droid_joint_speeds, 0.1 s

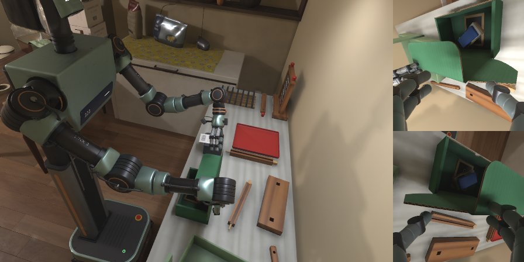R joints 49 -1 50 29 -103 -100, 629 -115 1046, -9 49 -87, -26 83 49, 85, tips 0 -50 146, 12 53 146, -12 51 147. L joints 32 3 83 41 -102 -89, 604 114 1093, 15 -61 -78, 25 79 -57, 83, tips 0 51 145, 12 -50 147, -12 -49 147. Torso joints 872. Base. Camera 613 -658 1831, -11 75 -65, 97 21 8

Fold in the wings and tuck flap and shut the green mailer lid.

[0.01, 0.00, -0.02, 0.00, 0.01, -0.01, 0.45, 0.000, 0.000, 0.000, 0.000, 0.000, 0.000, 0.000, 0.000, 0.000, 0.79, -0.16, -1.26, -0.46, -0.23, -0.50, 0.34, 0.000, 0.000, 0.000, 0.000, 0.000, 0.000, 0.000, 0.000, 0.000, -0.001, 0.000, 0.000, 0.00]
